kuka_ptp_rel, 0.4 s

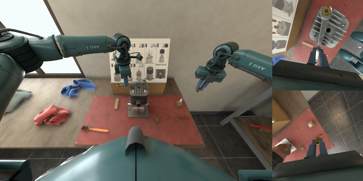R joints 85 62 -83 93 -93 93 -129, 479 -363 232, 1 -1 -100, -35 -94 0, 12. L joints 101 20 -100 84 -78 84 -15, 492 55 257, -2 -2 -100, -98 -22 2, 12. Torso joints 449. Base. Head 0 46. Camera 107 -1 592, 70 0 -72, 0 -100 0

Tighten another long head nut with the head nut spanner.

R: PTP_REL {A1 -0.01, A2 0.00, A3 0.00, A4 -0.05, A5 0.01, A6 -0.02, A7 -0.05}
R: GRIP(0.0)
L: PTP_REL {A1 -0.39, A2 -0.70, A3 0.24, A4 -2.22, A5 -0.09, A6 0.49, A7 -5.39}
L: GRIP(0.0)
